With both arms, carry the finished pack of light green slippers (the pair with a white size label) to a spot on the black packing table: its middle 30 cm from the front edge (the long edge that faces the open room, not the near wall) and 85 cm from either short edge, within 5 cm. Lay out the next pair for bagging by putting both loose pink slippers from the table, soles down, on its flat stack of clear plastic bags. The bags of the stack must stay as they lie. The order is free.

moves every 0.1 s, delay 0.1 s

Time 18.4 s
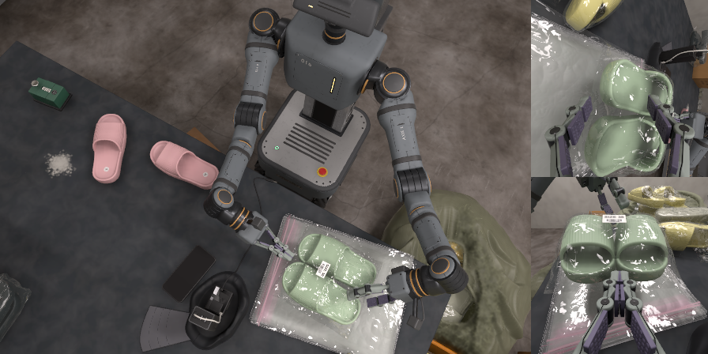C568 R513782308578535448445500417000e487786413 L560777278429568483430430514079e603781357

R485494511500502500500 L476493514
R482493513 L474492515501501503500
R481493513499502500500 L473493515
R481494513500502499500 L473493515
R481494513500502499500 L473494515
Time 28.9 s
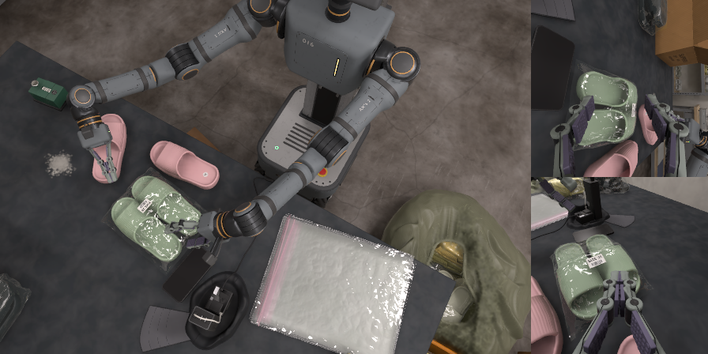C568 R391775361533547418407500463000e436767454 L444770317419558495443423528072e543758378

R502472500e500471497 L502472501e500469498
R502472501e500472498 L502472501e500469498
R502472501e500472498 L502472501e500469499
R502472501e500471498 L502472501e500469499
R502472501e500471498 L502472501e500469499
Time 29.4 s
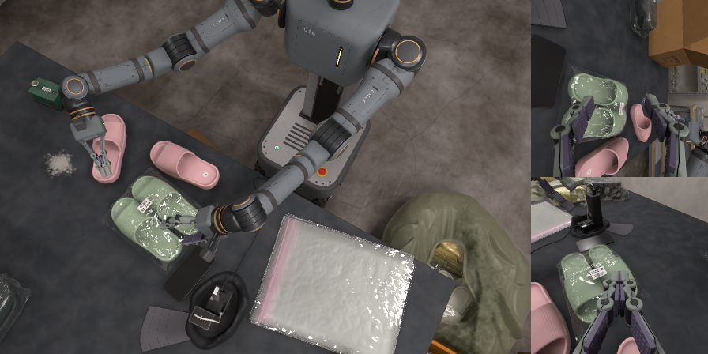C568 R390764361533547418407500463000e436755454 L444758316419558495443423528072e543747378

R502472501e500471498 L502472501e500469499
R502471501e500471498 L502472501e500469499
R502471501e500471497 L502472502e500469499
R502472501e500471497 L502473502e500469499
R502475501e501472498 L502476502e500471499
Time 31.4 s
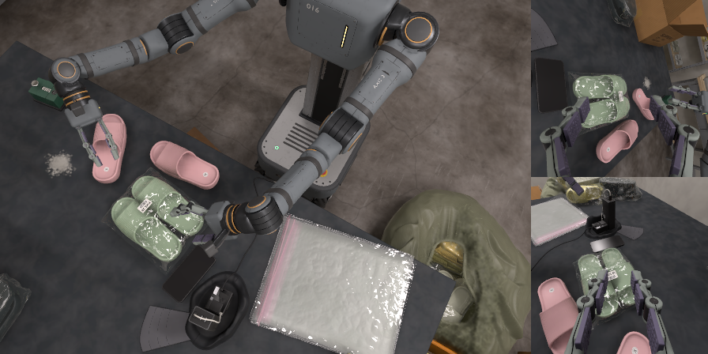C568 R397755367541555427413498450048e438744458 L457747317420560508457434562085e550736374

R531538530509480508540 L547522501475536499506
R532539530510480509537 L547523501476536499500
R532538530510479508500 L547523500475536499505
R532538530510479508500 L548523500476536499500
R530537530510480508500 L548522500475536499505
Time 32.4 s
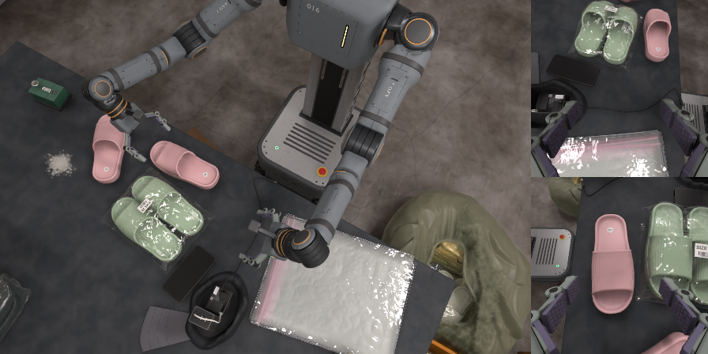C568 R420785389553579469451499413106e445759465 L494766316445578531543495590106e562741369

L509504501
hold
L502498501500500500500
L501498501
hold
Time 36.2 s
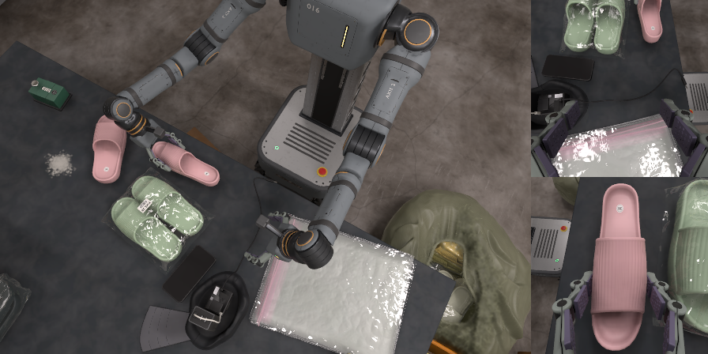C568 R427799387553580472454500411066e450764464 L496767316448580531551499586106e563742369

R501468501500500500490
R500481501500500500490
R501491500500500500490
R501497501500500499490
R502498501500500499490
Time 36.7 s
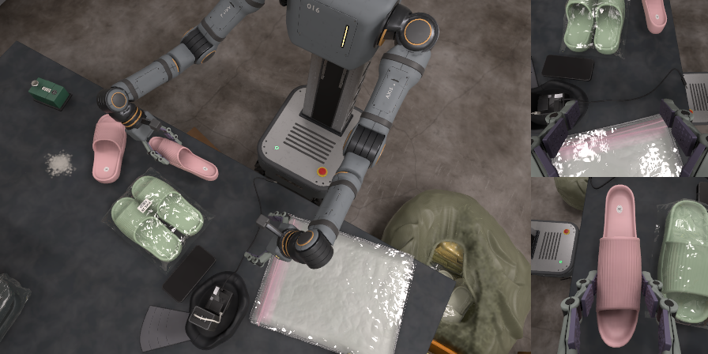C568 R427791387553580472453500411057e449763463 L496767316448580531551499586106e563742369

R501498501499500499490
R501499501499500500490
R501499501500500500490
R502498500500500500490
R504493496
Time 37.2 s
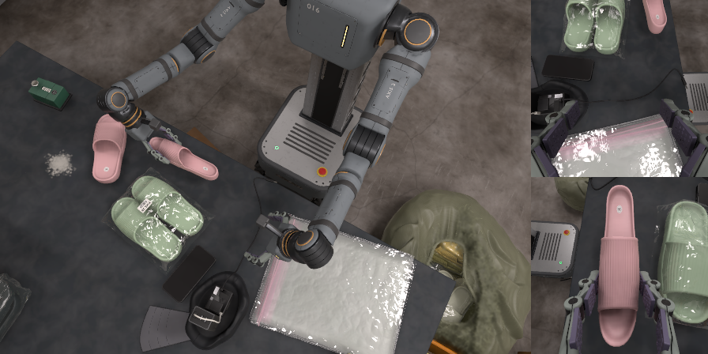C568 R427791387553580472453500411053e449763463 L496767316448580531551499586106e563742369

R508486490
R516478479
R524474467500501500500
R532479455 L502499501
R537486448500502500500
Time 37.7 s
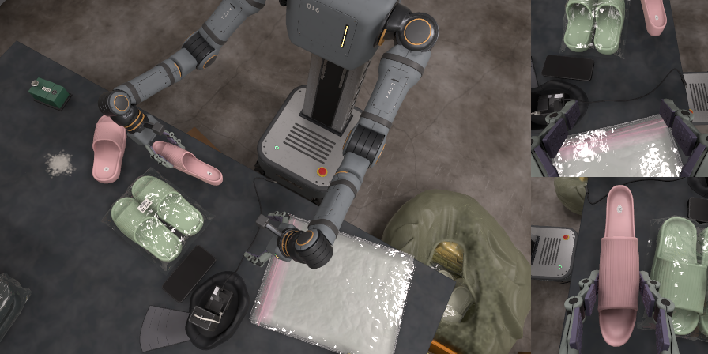C568 R434784378553580472453500412053e452761455 L496767316448580531551499586106e563742369

R541494444
R542497442499502500500
R542498442499502500500
R541498442 L500499502
R540498443499502501500 L496502505
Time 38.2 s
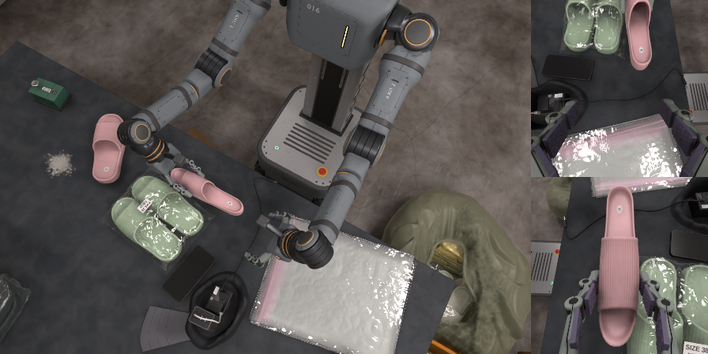C568 R451782353553580471451501413053e464756436 L496767316448580531551499586106e563742369

R537498447 L489506509
R530498458 L480512514
R521498471 L472516519
R511498485499501500500 L471521520
L475524518
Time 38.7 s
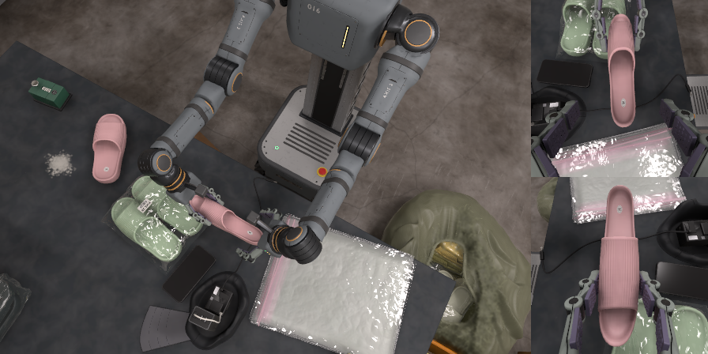C568 R463782336552580471450500413053e471747425 L488773321448580531551499586106e558744372

L481526513
L486525511
L490521508
L493516507
hold
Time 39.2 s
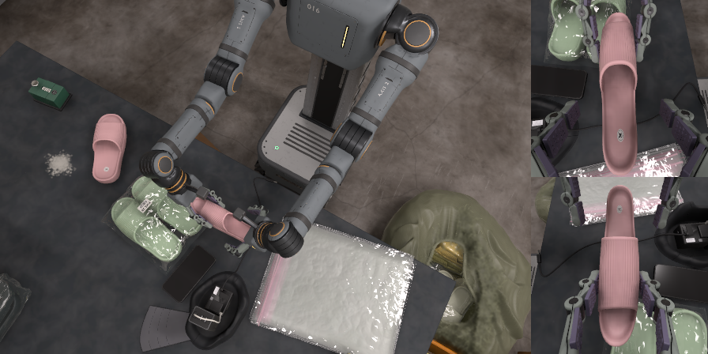C568 R463782335552580470450500414053e471747425 L481783325448580531551499586106e556746375

hold
hold
L501499501500500500460
L501499501500500500460
L501499501500500500460
hold
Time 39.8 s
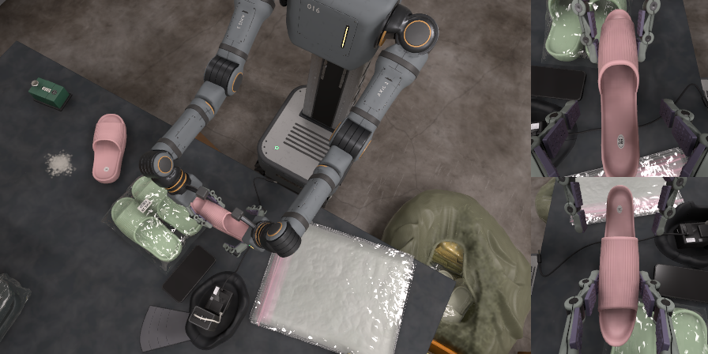C568 R463782336552580470450500414053e471746425 L481784325448580531551499586103e555746376

L501498501499500500460
L501498502500500500460
L501499502500500500466
L501499502
hold
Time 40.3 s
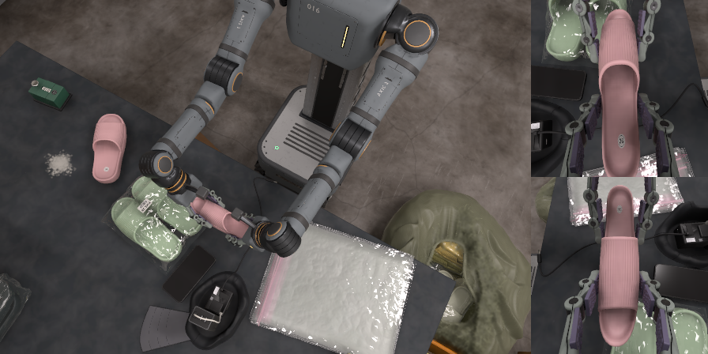C568 R463782336552580470450500413052e471746425 L481784325448580531551499586049e555746376

R501498501499500500490
hold
hold
hold
hold
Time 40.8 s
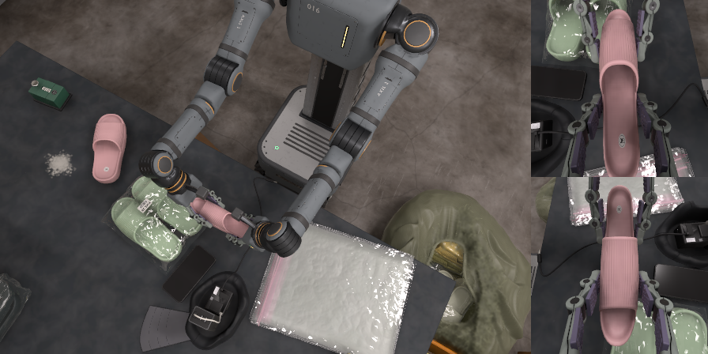C568 R463782336552580470450500413050e471746425 L481784325448580531551500586047e555746376

hold
hold
R502499501500500500540
R502499501500500500540
R501499501500500500540
R500499502500500500540
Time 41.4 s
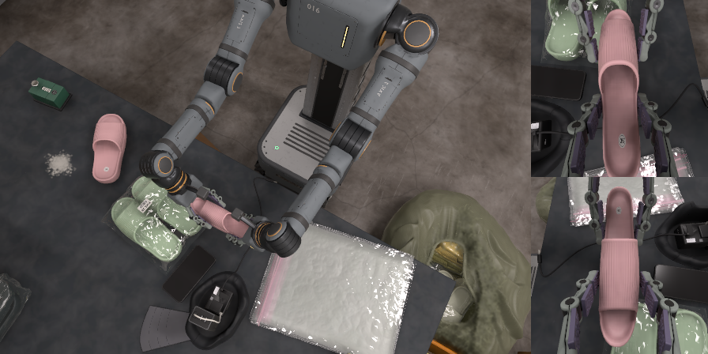C568 R463782335552580470450501413070e471746425 L481784325448580531551499586049e555746376

R500499502499500500536
hold
hold
hold
hold
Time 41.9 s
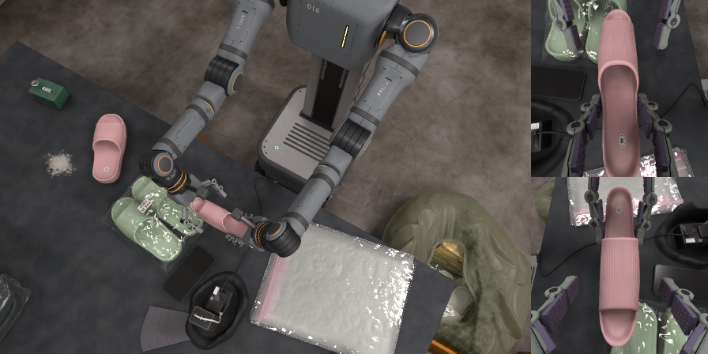C568 R463782335552580470450500413106e471747425 L481784325448580531551499586049e555746376

hold
R499497503 L504498500
R494494506 L509498497
R485490512500501500500 L520498491500498500500
R473486519500502500500 L533497485500496500500
R462486528500505500500 L543496482500490500500
R454491538500510500500 L550494482500483500500
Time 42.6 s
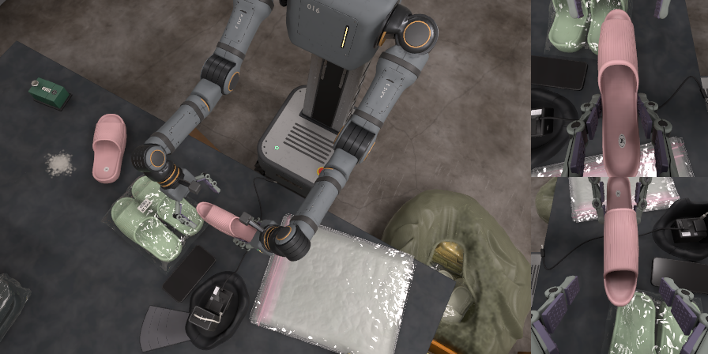C568 R455778340551580468448500415106e466748428 L490784321447580528547500588049e561750374

R449497546500515500500 L550494485500475500500
R446502551500518500500 L547495488500471500500
R445505553500520500500 L543497490500468500500
R444507553500521500500 L540498490500468500500
R444507553501521499500 L539499490501467500500
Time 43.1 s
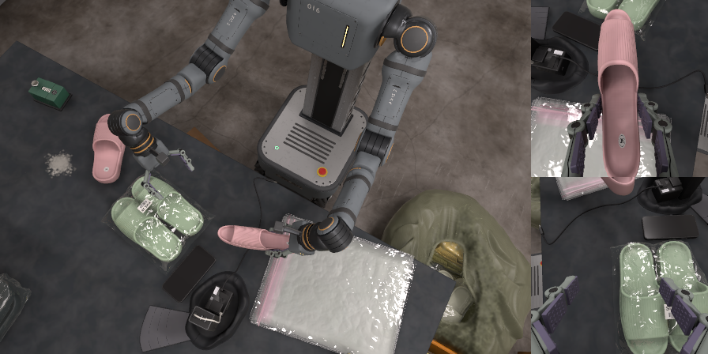C568 R432779360541580456428499431106e455759447 L509782315440580504507500600049e578766380

R444507553500521499500 L539499491501467500500
R444507554500521500500 L539499491500467500500
R444507554500521500500 L540500490500467500500
R444506554500521500500 L543501489500467500500
R444506553500521500500 L548504488500467500500
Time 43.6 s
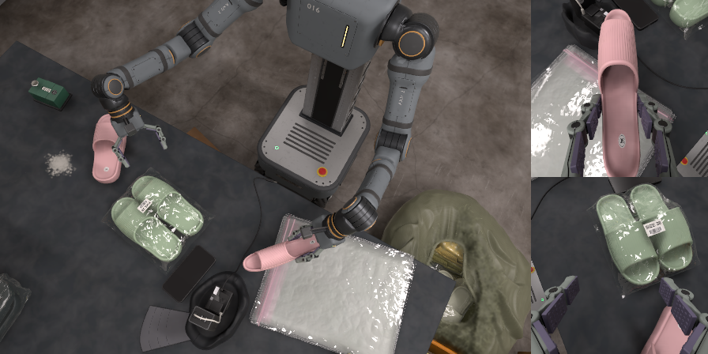C568 R408782382527580446410500456106e444760473 L526782311445580476459499591049e595773387

R444507553500521500500 L554507487500467500500
R444506553500521501500 L559510486500468500500
R445506553500521501500 L563512485500467500500
R446506552501521501500 L565513484500467500500
R454505545500518500500 L564514484500468500500
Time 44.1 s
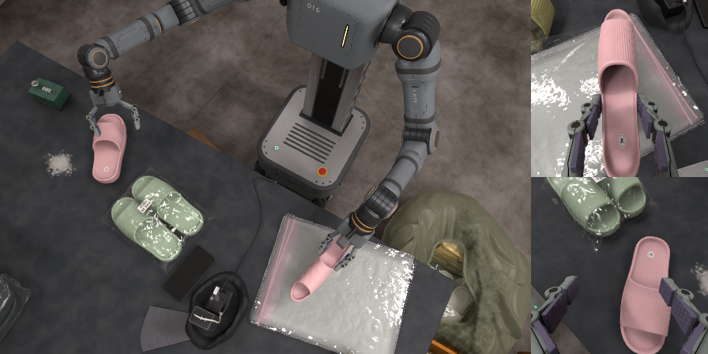C568 R384785404509580440401500485106e437751494 L550787305463580453421499562049e617772392

R465503534500514500500 L560516484500470500500
R479502521500509501500 L551522484500475499500
R490500511 L537529484500482499500
L523531486500490499500
R500499501 L511529490
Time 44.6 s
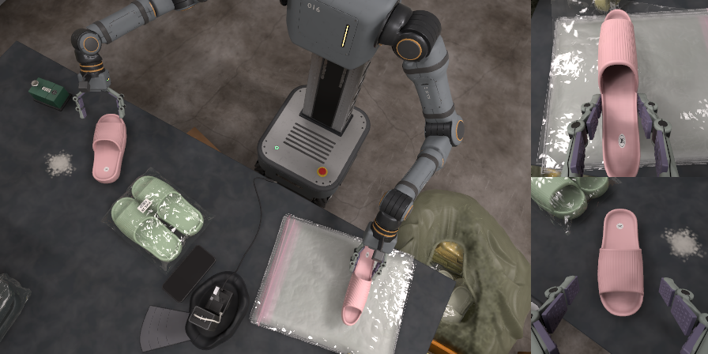C568 R374787414501580440400500499106e435747500 L570797298480580444405500533049e627769395

R501499500500500500500 L504522495
L501514499
L500507500499500500540
L500503501499500500540
L501501501500500500540
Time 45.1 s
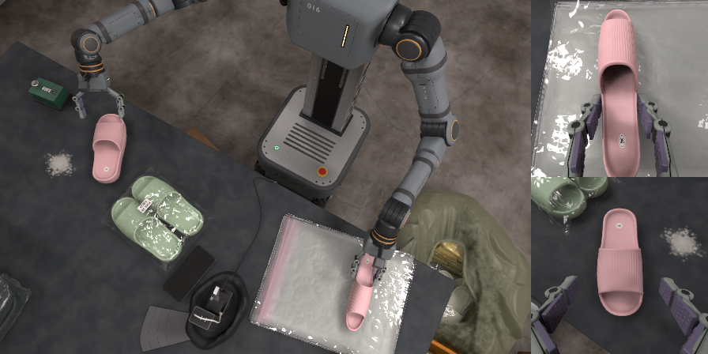C568 R374787413501580440400500499106e436747500 L571803296481580443405500532050e625771396

L500500501500500501540
L501499500500500500540
L501499500500500500537
L501499500500500500500
hold
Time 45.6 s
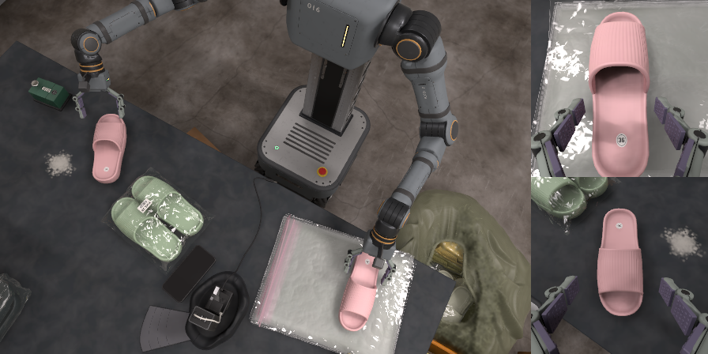C568 R374787413501580440400500499106e436747500 L571803296481580443405500532106e625771396

hold
hold
L501499501
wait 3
R501506500 L502494502
R500515499500499500500 L502488505
R500528496 L501477510500502500500
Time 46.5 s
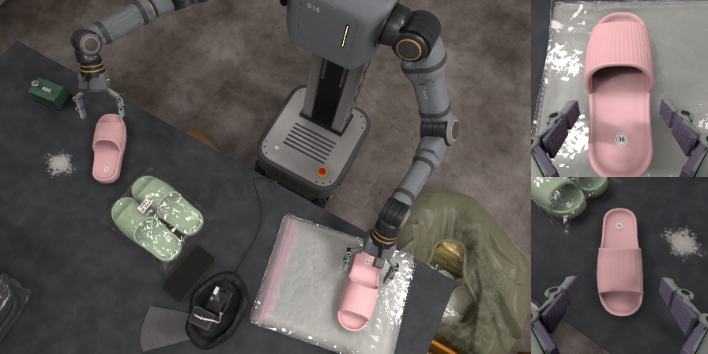C568 R374789413501580440400500499106e436748499 L571802297481580443405500532106e626770396

R500536493500498500500 L497470513500504500500
R501538488 L487468514500511500500
R501534486 L475471513500519500500
R501527487 L463476512500526501500
R501519490500500500460 L456480511500531501500
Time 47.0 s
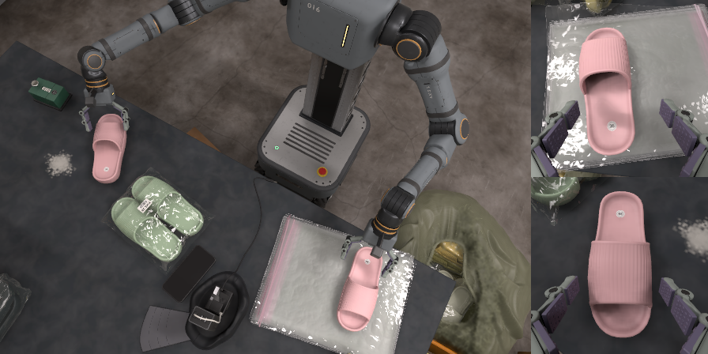C568 R373803409502580440400500497106e439755490 L564790302471580447412500548106e629766393

R501510494500500501460 L452482511500532501500
R501503498500500501460 L451483511500533500500
R501500500500501501460 L451482511500533500500
R501499501500501500490 L452483511500533500500
R501500501500500500490 L452483511500533501500
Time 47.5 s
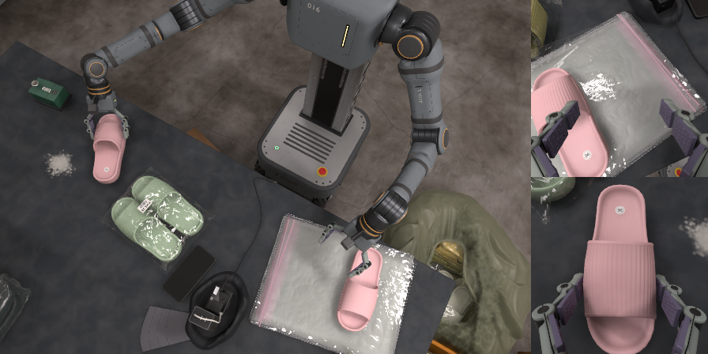C568 R373806407501580440400500497087e439756488 L543783306450580467444500583106e613770387

R501500500500500500490 L452483511500533501500
R501500500500500500490 L452482512500533501500
R501500500500500500490 L452482512500533500500
R501500500500500500490 L452482512500533500500
R501501500500500500490 L452483511500533500500
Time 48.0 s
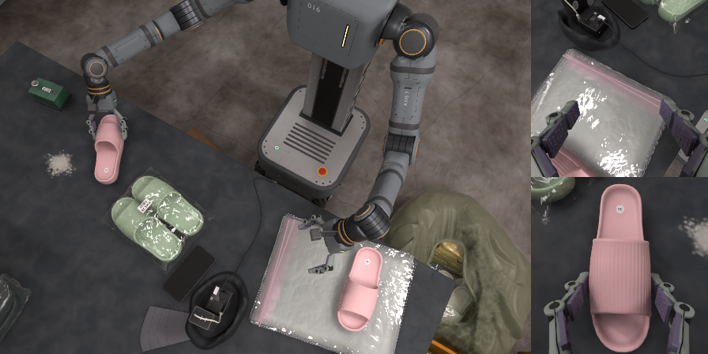C568 R373806407501580440400500497076e439756488 L523777311440580494490500599106e590766379

R501501500500500500490 L453483511500533500500
R501500500500500500490 L453483511500532500500
R501494500500500499490 L455483511500531500500
R501486500500500500490 L457483511500530501500
R501472500500500500490 L467486509499524501500
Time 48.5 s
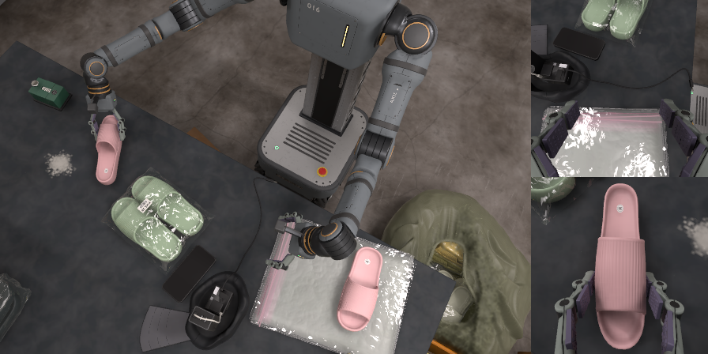C568 R373805407502580440400500497064e439756488 L503770315444580523536499593106e569750371

R502460501500500500490 L478489507499517501500
R502459501500500500490 L490494505499509500500
R502466501500499500490
R502480500499499500490
R501491500499500500490
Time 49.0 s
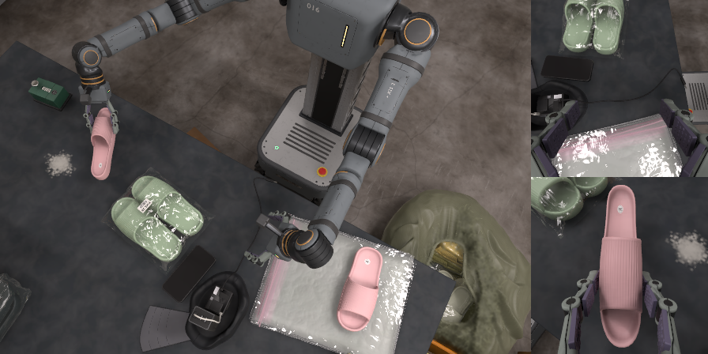C568 R373791407502580440400500497056e437752491 L496767316448580531551499586106e563742369

R501497500499500500490
R501498501500500500490
R502498501500500500490
R502498501
hold
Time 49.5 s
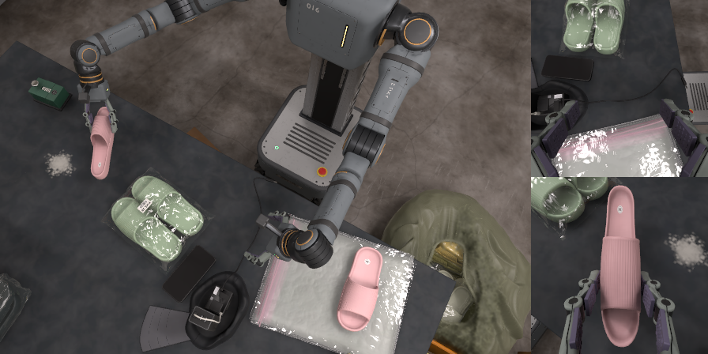C568 R373791407502580440400500497053e437752491 L496768316448580531551500586106e563742369

hold
hold
hold
L503499500
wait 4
R507492497500497500500
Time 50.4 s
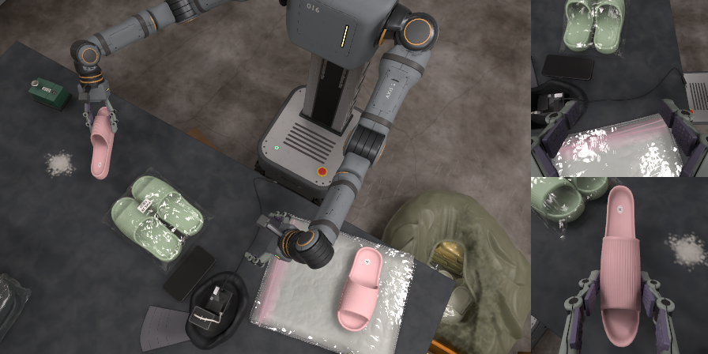C568 R373791407502580440400500497053e437751491 L497768316448580531551500586106e563742369

R514484492500493500500
R528473483500485500500
R541467474499479500500
R553471465499474500500
R561479458499472500500
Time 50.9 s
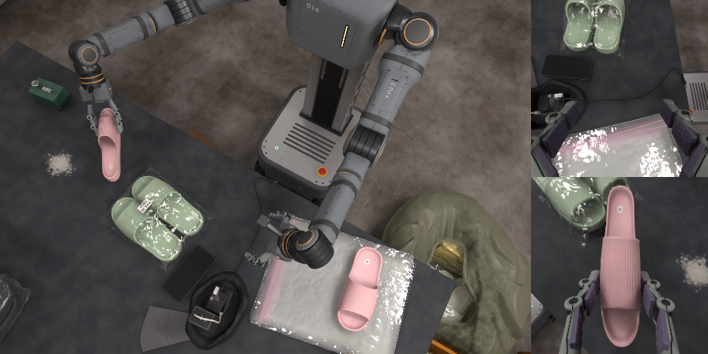C568 R385782400514580442403500476053e436752486 L497768316448580531551500586106e563742369

R566489453500471500500
R568494451500471500500 L501499501
R569497450500472500500
R568498450499473499500
R567499449499476499500
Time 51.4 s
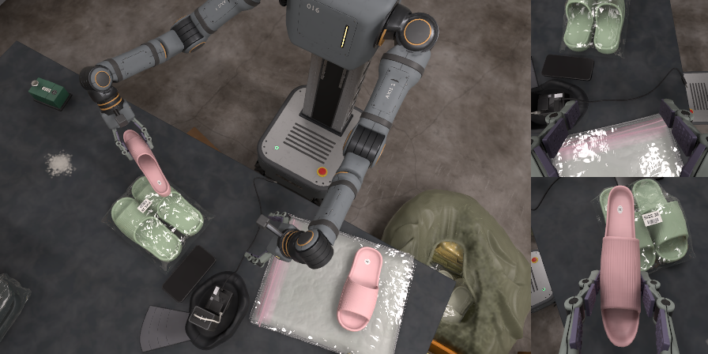C568 R413779379536580453421500439053e444758464 L496768316448580531551500586106e563742369

R566500448500480500500
R564501447500484500500
R563501446500487500500
R562502445499489500500
R561502445499490500500 L500499502
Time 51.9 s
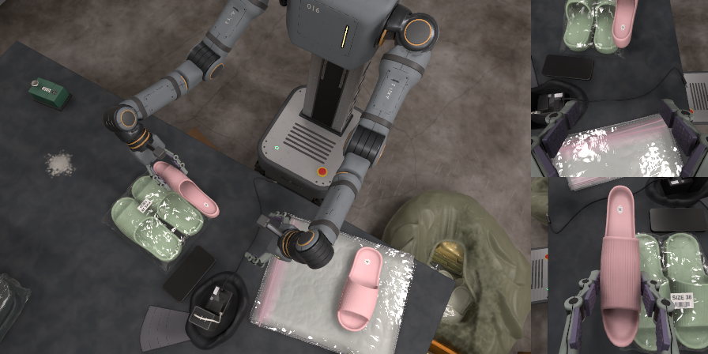C568 R439781357547580464438501421053e459757441 L497768316448580531551500586106e563742369

R560502447499490500500 L496502505
R556502450499491500500 L490505509
R545501461499493500500 L480511514
R531500472499495500500 L472516519
R516499486 L471522520
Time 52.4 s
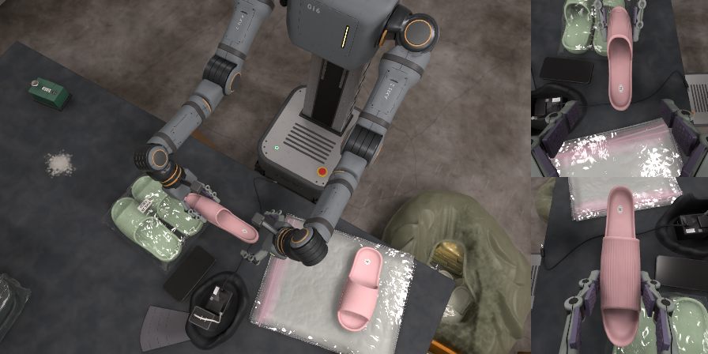C568 R462782337552580470449500414053e470748426 L491771319448580531551500586106e560743371

L475524518
L481526513
L485525511
L490522508
L493516506500500500460
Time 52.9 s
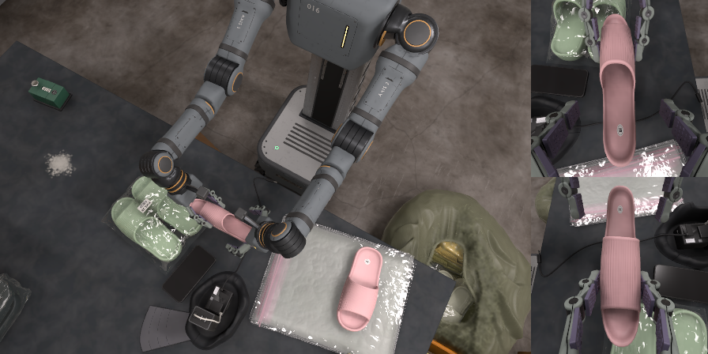C568 R463782335552580470450500413053e471746425 L482782325448580531551499586106e556746375

R501499502 L497508504500499500460
L499503503500499500460
L501499502
L501498501499500500460
L501498501500500500460
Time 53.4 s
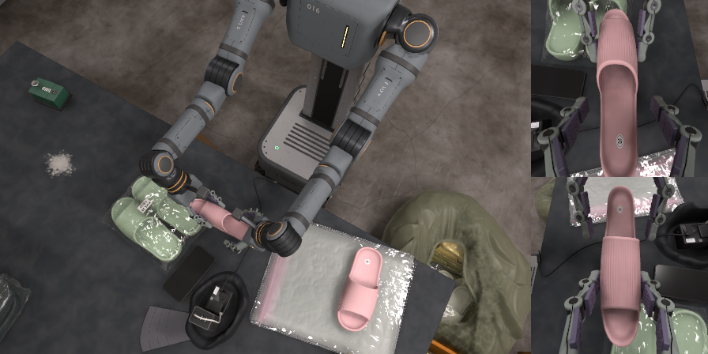C568 R463782336552580470450500414053e471747425 L481784325448580531550499587072e556747376

L501499501500500500468
hold
hold
R501498501500500500490
hold
